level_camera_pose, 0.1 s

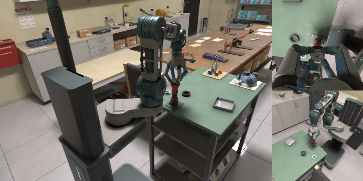R 208 502 994, 0 100 0, -98 0 -18, 40, tips 0 -29 157, 30 0 157, 0 30 157, -29 0 158. Base. Camera 690, -3 49 87, 100 6 0
R552625499500600500402500482040t500500500i500500500m500500500r500500500 B500500500

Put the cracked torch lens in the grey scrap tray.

R552625499500600500402500482025t500510496i488500495m500487495r515500494
